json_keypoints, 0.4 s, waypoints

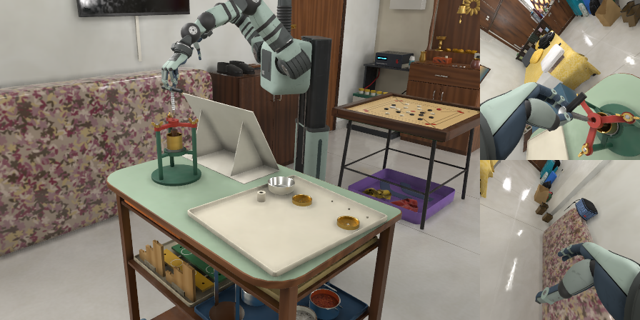R 422 -331 355, 2 1 -100, 98 -18 1, 74, tips 13 -4 105, 20 83 105, 5 83 105, -8 34 55. L 584 335 343, -1 -1 -100, -77 -64 1, 11, tips 13 -29 105, 19 -51 105, 4 -54 105, -9 -36 47. Base. Camera 709 1835 635, -23 -91 -36, -97 24 0
{"right": {"points": [420.5, -332.1, 474.9, 376.0, -323.0, 354.3, 468.8, -339.7, 355.6], "thumb": [12.8, -3.8, 104.6], "index": [20.1, 82.8, 105.1], "middle": [5.3, 83.3, 104.9], "ring": [-8.5, 33.9, 55.3]}, "left": {"points": [584.7, 335.7, 463.3, 572.0, 325.1, 343.5, 595.6, 344.7, 343.2], "thumb": [13.4, -29.2, 104.5], "index": [19.5, -50.8, 105.1], "middle": [4.5, -54.1, 105.3], "ring": [-8.7, -35.9, 46.9]}, "base": [0.0, 0.0, 0.000]}

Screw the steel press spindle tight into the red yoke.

{"right": {"points": [420.3, -331.2, 475.2, 375.8, -322.3, 354.6, 468.5, -338.9, 355.9]}, "left": {"points": [586.4, 335.1, 455.3, 578.1, 328.0, 335.4, 593.5, 340.8, 335.2], "thumb": [16.2, -51.3, 95.4], "index": [18.1, -40.6, 101.0], "middle": [5.1, -41.6, 99.3], "ring": [-8.6, -35.4, 47.6]}}
